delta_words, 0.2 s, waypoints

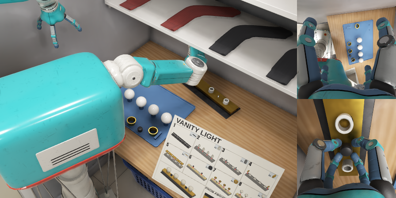R 250 1107 1212, 1 100 0, -99 1 16, 29, tips 0 -22 123, 22 0 123, 0 21 123, -21 0 123. L -312 646 942, 0 93 37, 4 -37 93, 126, tips 0 73 123, 73 0 123, 0 -73 123, -73 0 123. Base. Camera 1157, 1 73 68, 100 -2 0

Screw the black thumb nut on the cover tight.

R up 1 cw 4 close 5t500504500i496500500m500495500r504500500 L tipaway 0 B500500500
